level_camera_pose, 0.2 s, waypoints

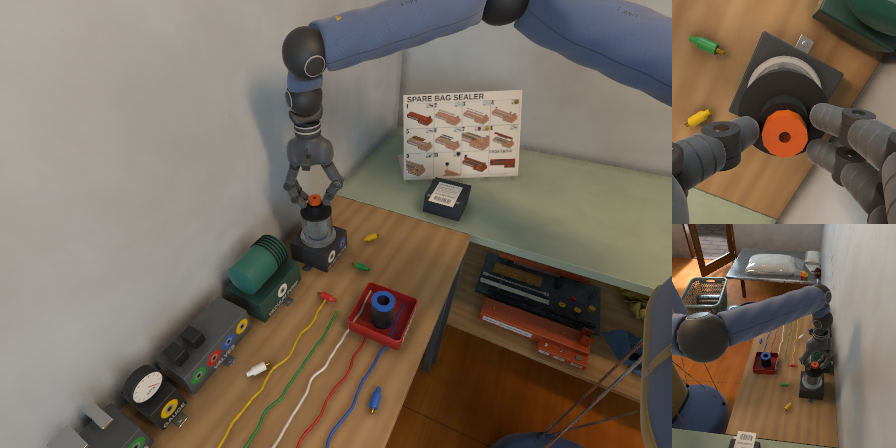R -79 525 733, 0 100 0, -99 0 12, 37, tips 0 -31 177, 15 29 179, -15 29 178. Camera 725, -3 64 76, 100 5 0
R480631433500600500401500512037t500500500i500500500m500500500

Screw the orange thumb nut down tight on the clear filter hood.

R480631434500600500405500469037
